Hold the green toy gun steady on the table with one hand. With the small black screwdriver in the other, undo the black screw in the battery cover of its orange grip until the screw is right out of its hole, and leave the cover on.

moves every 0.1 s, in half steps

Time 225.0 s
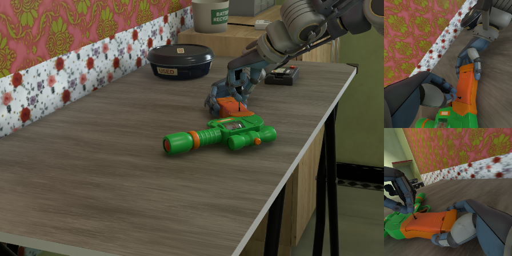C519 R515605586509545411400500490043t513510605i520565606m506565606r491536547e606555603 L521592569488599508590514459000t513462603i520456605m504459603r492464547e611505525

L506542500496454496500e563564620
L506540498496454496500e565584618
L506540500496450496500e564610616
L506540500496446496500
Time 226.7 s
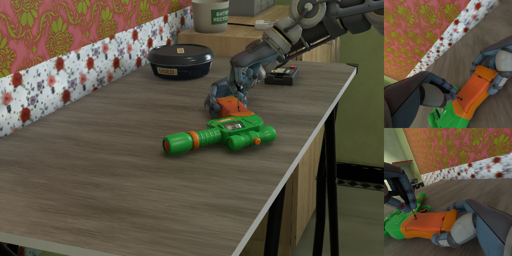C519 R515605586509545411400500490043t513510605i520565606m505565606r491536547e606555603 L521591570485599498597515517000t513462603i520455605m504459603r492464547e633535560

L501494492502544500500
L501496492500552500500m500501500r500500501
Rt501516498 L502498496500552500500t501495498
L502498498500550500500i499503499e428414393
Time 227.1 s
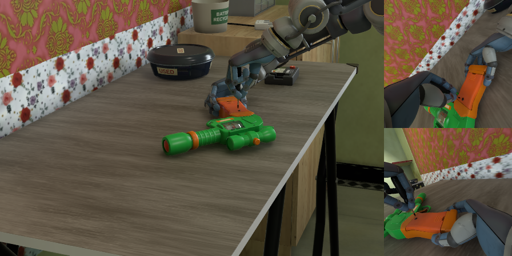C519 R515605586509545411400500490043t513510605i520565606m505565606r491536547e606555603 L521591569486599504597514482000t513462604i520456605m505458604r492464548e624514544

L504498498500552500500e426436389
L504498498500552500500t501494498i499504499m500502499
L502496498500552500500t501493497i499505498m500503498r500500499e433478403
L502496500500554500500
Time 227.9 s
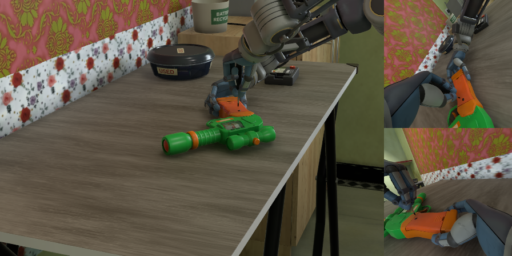C519 R515605586509545411400500490043t513510605i520565606m505565606r491536547e606555603 L520590569494599514543515411000t513462603i520455605m505458604r492464547e597508510

L500502498500570500500t501493497i499505498
L500502496500554498500
L502500498500536498500t500497499i499504499m500501499
R502498498 L502500498500520500500
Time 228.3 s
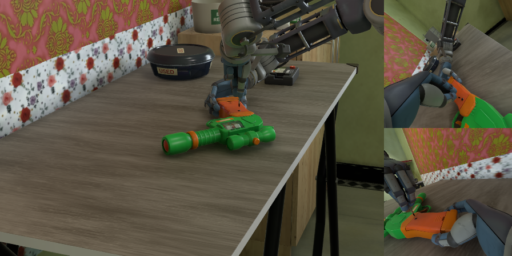C519 R515605586509545411400500490043t513510605i520565606m505565606r491536547e606555603 L520590568501599515502515401000t513462603i520455605m505458604r492464547e589520508

L502500498500510500500r500501501
L502498500
hold
hold
hold
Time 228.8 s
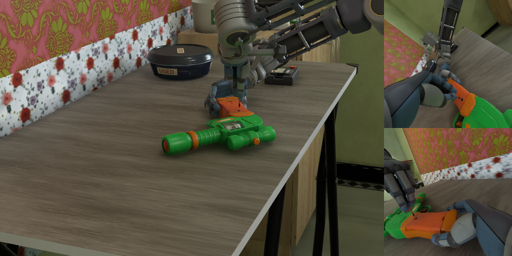C519 R515605586509545411400500490043t513510605i520565606m505565606r491536547e606555603 L520590568502599515498515401000t513463604i520455606m505458604r492465548e588521508

L500502500502500498500
L498504498502500496500
L500506498
L502504500t501496498i499504498
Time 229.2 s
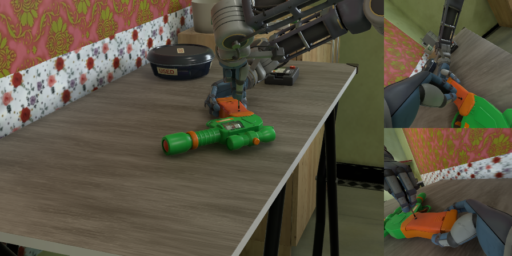C519 R515605586509545411400500490043t513510605i520565606m505565606r491536547e606555603 L520591568504599515498515401000t513463604i520455606m505458604r492465548e587523508

L502504500
L502504498
L502502498
Lt501495498m500502499
Rt500515498i499492498m501492498 Lt501494498i499505498m500503499
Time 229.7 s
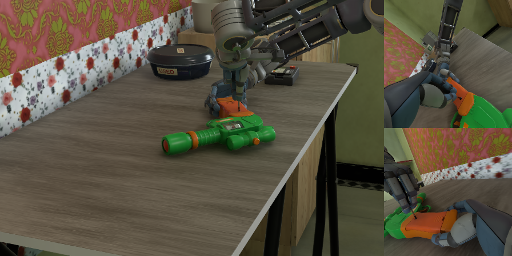C519 R515605586509545411400500490043t513510605i520565606m505565606r491536547e606555603 L520592568504599516498516401000t513462603i520456605m505458604r492465548e586523508

Lt501493498r500499499
L502504500
Rt500518498i499492499 L504508498m500503498
Rt501521497i499490499m500490498 L504514498498500500500
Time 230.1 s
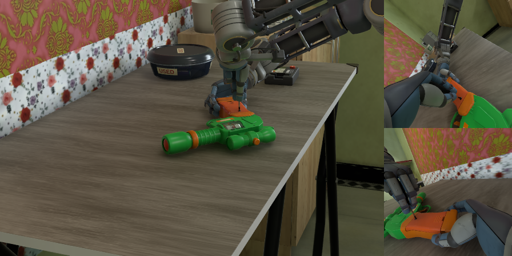C519 R515605586509545411400500490043t512509605i520564605m505565605r491536547e606555603 L520592568503599516498516401000t513462603i520456605m505459604r492464547e586523508

Rt501522496i499490498m500490497 L504522498
Ri499490498 L506530496496496498500
Rt501519497i499491498 L508534495496478496500m500501500
Rt501518498m500491498 L508536497496460496500
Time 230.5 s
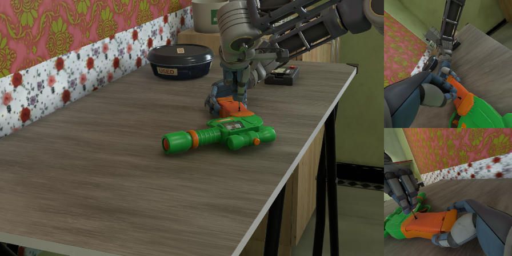C519 R515605586509545411400500490042t512510605i520564605m505565605r491536547e606555603 L520592568502599516509515402000t513462603i520456605m505459604r492464547e588521508

L508538497496450498500
Rt501517498 L510538497496448498500e529466514
Rt501518498 L510538495496448498500e527472518
L508538497496448498500
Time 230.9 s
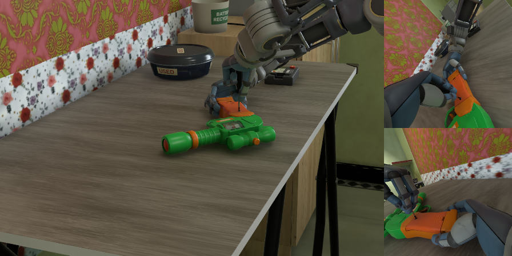C519 R515605586509545411400500490042t512510605i520564605m505565605r491536547e606555603 L521592569496599515545515412000t513462604i520457605m505459604r492464547e595510510

L510538497496448496500
Rt501519497 L510538495496450496500
L508538495496468496500
Lt501493497
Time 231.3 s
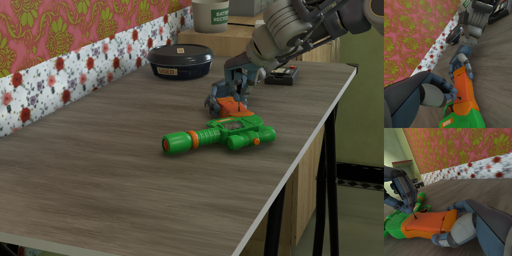C519 R515605586509545411400500490042t512510605i520565605m505565605r491536547e606555603 L521592569492599513568515428000t512462604i520457605m505459604r492464547e601505513

hold
Lm500502499
L506538496496496496500
L506538498496478496500
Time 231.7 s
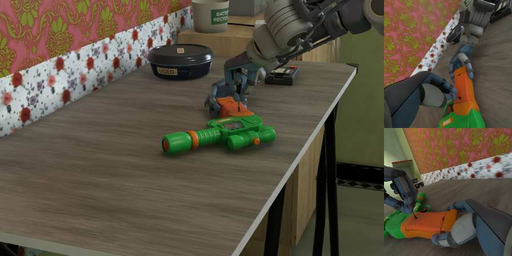C519 R515605586509545411400500490042t512510605i520565605m505565605r491536547e606555603 L521592569492599513569515429000t513462603i520457605m505459604r492464547e602505513

L508538499498458496500
L508540497496448496500
L508540497496448496500
L506542500496450496500
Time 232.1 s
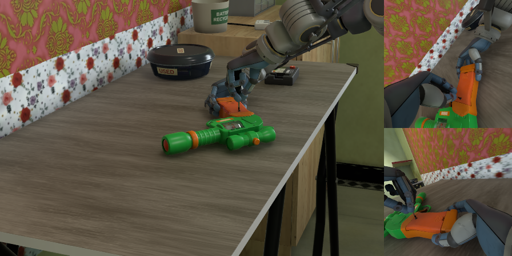C519 R515605586509545411400500490042t512510605i520565605m505565605r491536547e606555603 L521592569488599509591515461000t513462603i520457605m505459604r492464547e611505525

L506540498496452496500e567568626
L508540499496454496500e565586618
L506540498496452496500e562610612
L506540500496448496500
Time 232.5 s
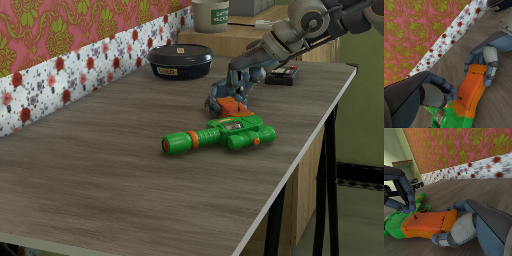C519 R515605586509545411400500490042t512510605i520565605m505565605r491536547e606555603 L521592569486599504599514494000t513463604i520458604m505459604r492464547e627519550

L506538500496446496500
L506538500496458496500
L506538498498478498500
hold
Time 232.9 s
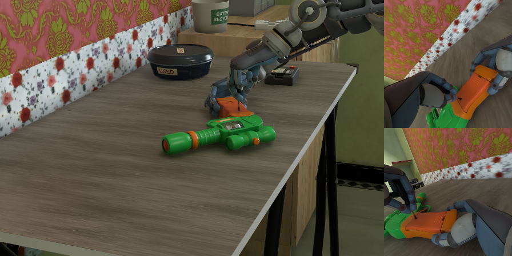C519 R515605586509545411400500490042t512510605i520565605m505565605r491536547e606555603 L521592570484599500597515518000t512463603i520458604m505459604r492464547e633537560

hold
L504524496
L502512498500500498500
Rt502518498 L500504498500500500500
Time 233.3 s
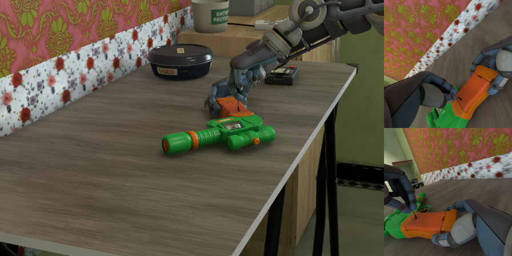C519 R515605586509545411400500490042t512510605i520565605m505565605r491536547e606555603 L521592570485599500597515518000t512463603i520457604m505459604r492464547e633537560

L502498498500498502500
L502492498
L502488498500504500500
Rt501520497 L500488496500524500500t501496498i499502499m500501499
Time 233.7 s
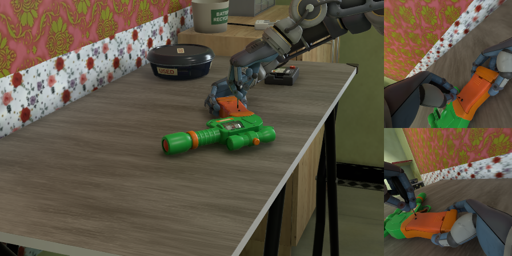C519 R515605586509545411400500490043t513509605i520565605m506565605r491536547e606555603 L521591570484599500598515514000t512462603i520457605m505458604r492464547e633536560

L500494494500544500500t501496499
L502496494502550500500r500501501
L504498496502550500500t501495499i499503499
L504498498500550500500e430414395
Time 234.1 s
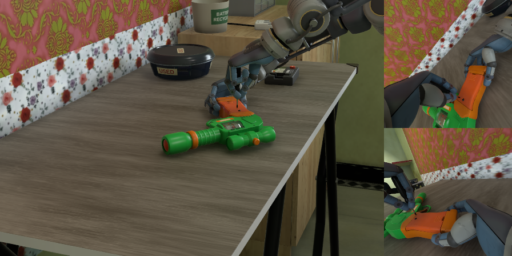C519 R515605586509545411400500490042t513510605i520565605m506565605r491536547e606555603 L521590569486599507596515479000t512462604i520456605m505458604r492464548e624514545

L502496500500548500500
L502498500500550500500t501495498i499504499e431460399
L502498498500552500500t501494497i498505498m500503498r500499499
L502498498500552500500t501493497
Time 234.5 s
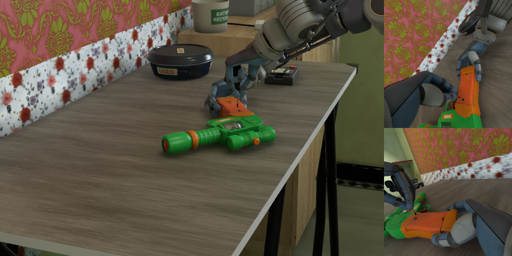C519 R515605586509545411400500490042t513510605i520565605m506565605r491536547e606555603 L521590569489599511582515445000t513462603i520456605m505458604r492464547e610504523

L502498498500558500500t501494498m500503499
L500498500500574500500t501496499i499504499m500502499
L498500498500584500500t501495498
L500500494500584500500t501494498
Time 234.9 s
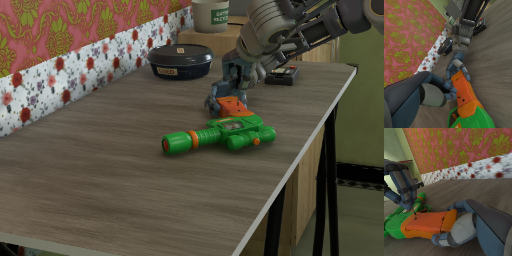C519 R515605586509545411400500490042t513510605i520565605m506565605r491536547e606555603 L520590569496599515540515410000t512462604i520456605m506458604r492464547e599508513

L500500496500574500500t501495498
L500500496500558498500
L502500498500542498500t501496498r500500501
L502500498500526500500
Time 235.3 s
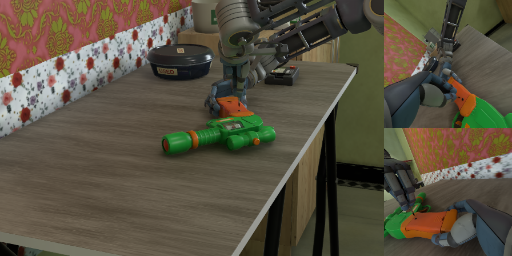C519 R515605586509545411400500490042t512510605i520565605m506565605r491536547e606555603 L520590568503599515501515401000t512462603i520456605m506458604r492464547e589520510

L502500500502512500500r500501501
hold
hold
L502498500500500500500
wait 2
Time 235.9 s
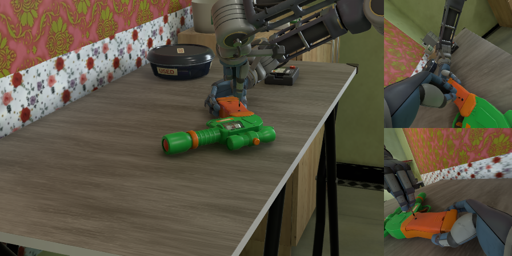C519 R515605586509545411400500490042t512510605i520565605m506565605r491536547e606555603 L520590568503599516498516401000t512462603i520456605m506458604r492465548e588522510

L502502498
L500504498500500502500
L500504498
L502504498
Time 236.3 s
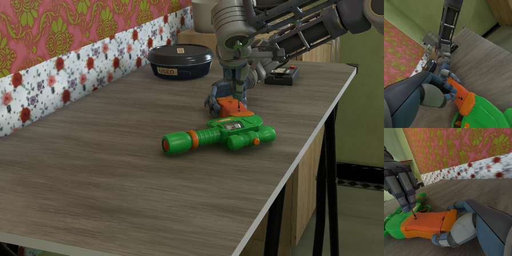C519 R515605586509545411400500490042t512510605i520565605m506565605r491536547e606555603 L520591568503599516498516401000t512462603i520456605m506458604r492465548e587523510

L502506498
L502506498t502495499
hold
Lt502494498i499505498m499502499
Lt502493498m499503499
Lt502492497i498506498r500499499
L502504500t502493497
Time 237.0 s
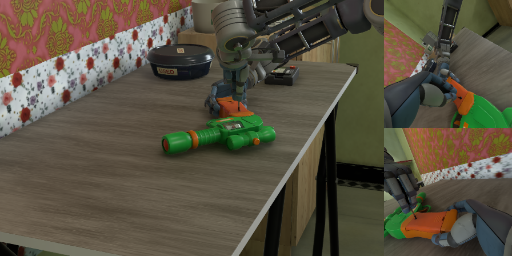C519 R515605586509545411400500490042t512510605i520565605m505565605r491536547e606555603 L520592568503599516498516401000t513462604i520456605m505459604r492464548e587523510

L504510500498500500500
Rt502519497i499491499 L504516498
L504524496496500498500
L506530496496494498500
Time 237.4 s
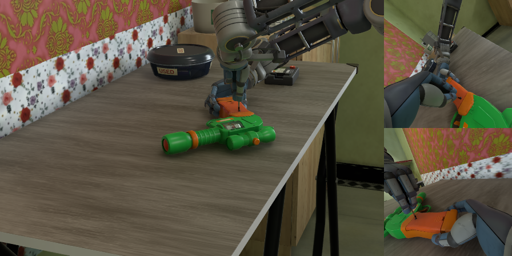C519 R515605586509545411400500490042t512510605i520565605m505565605r491536547e606555603 L520592568503599515498515401000t513462603i520456605m505459604r492464547e587523510

L508534497496474498500
Rt502517498 L508536497496456498500
L508536495496450498500
L508536495496448496500
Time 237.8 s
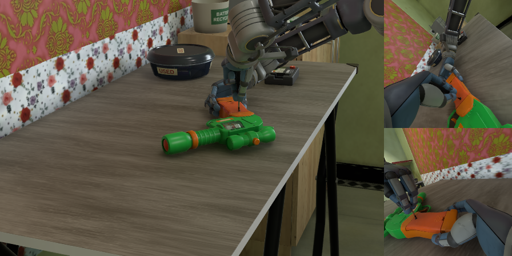C519 R515605586509545411400500490042t512510605i520565605m505565605r491536547e606555603 L521592568498599515524515404000t512462603i519457605m505459604r492464547e593514511

L508536497496448496500
L508536497496446498500e528480522
L510538497496446498500e526486526
L510536495496454496500
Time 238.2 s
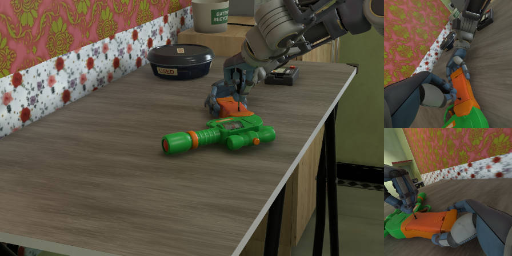C519 R515605586509545411400500490042t513510605i520565605m505565605r491536547e606555603 L521592569493599514559515421000t512463604i519457605m505459604r492464547e601507514

L508536495496474496500
hold
hold
hold
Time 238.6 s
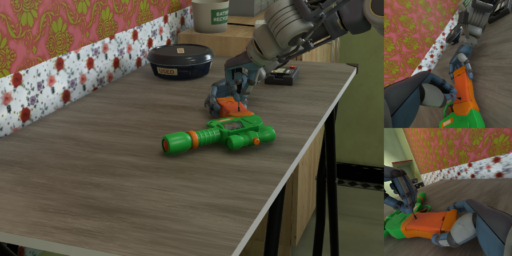C519 R515605586509545411400500490042t513510605i520565605m505565605r491536547e606555603 L521592569491599512568515428000t512462603i519457605m505459604r492464547e603505515

L506538496e482516495
Le479514485
L506538496496496496500e479514485
L506536496496480496500e492510505
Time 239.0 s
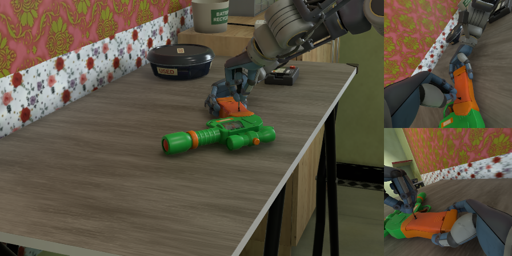C519 R515605586509545411400500490042t513510605i520565605m505565605r491536547e606555603 L521592569491599512569515429000t512462603i519457605m505459604r492464547e602505513

L506538496498460496500e515508535
L508540497498450496500e533512568
L508540497496448496500e549526597
L506542498496450496500e561546618
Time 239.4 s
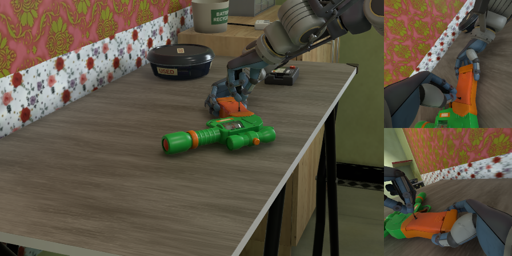C519 R515605586509545411400500490042t512510605i520565605m505565605r491536547e606555603 L521592569488599509588515455000t512462603i519457605m505459604r492464547e611505525

L504540498496452496500e567568626
L506540498496452494500e567590624
L506540498496448494500e565616618
L506538498496446496500e555630602
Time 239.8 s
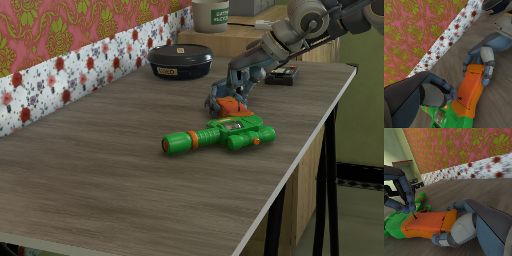C519 R515605586509545411400500490042t513510605i520565605m505565605r491536547e606555603 L521592569486599504599514490000t512463604i519457605m505460604r492464547e627520550

L506538500496446496500e538632578
L506538498496458498500e517596545
L506538496496478498500e503554520
Le497528508
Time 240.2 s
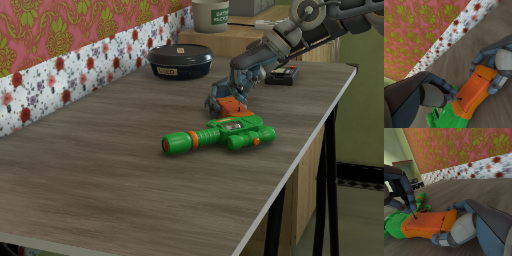C519 R515605586509545411400500490042t513510605i520565605m505565606r491536547e606555603 L521592570485599499597515517000t512463604i519457605m505460604r492464547e633536560

hold
hold
L504524496
L504512498500500498500
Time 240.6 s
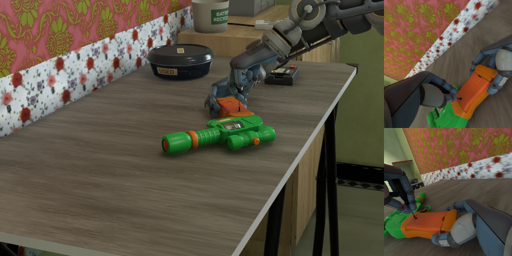C519 R515605586509545411400500490042t513510605i520565605m505565606r491536547e606555603 L521592570485599499597515518000t512463604i519457605m505460604r492464547e633536560

L502504498500500500500
L502498500500498502500
Rt501516498i499492499m499491498 L502492500
L502488500500504500500
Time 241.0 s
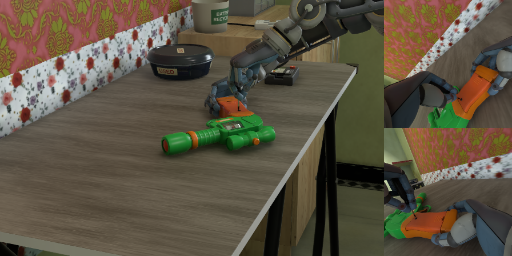C519 R515605586509545411400500490042t513510605i520565605m505565606r491536547e606555603 L521591570485599499597515518000t512463603i519457605m505459604r492464547e633536560

L502488496500524500500t501495499i499504499m500501499
L502494494502544500500
L502496494502550500500r500501501
L502498496500550500500i499506498m500502499e444404412
